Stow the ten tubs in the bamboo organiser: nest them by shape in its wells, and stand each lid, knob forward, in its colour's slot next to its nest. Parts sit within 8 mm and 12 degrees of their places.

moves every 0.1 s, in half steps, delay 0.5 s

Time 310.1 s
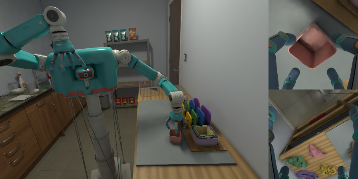C520 R423524403499600500599501514126t500427623i572500623m500572623r428500623e358498398 L555634427502600499596498473076t500546623i543500623m500457623r456500623e544573499

hold
L502496501
hold
hold
hold
L498516499498502499500
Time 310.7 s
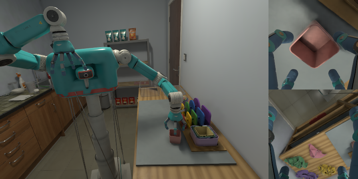C520 R423524403499600500599501514126t500427623i572500623m500572623r428500623e358498398 L555634427502600500596498473080t500547623i546500623m500454623r453500623e544573499

L499532497497502501500
L499532497
L500522500t500496500i496500500m500504500r504500500
L499512502t500488500i488500500m500512500r512500500
L499504502t500488500i488500500m500512500
L500500500t500498500i497500500m500503500r503500500
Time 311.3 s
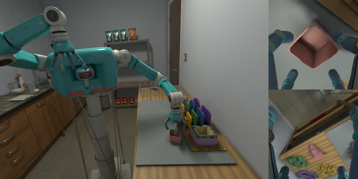C520 R423524403499600500599501514126t500427623i572500623m500572623r428500623e358498398 L555635427502600499596498473080t500547623i546500623m500454623r453500623e544573499

Lt500496498i492500498m500509498r508500498
L499492502t500491498i485500497m500516497r515500497
L502482501t500489497i483500496m500517496r517500496
L515456500498498499500
L529432497498496499500t500490498
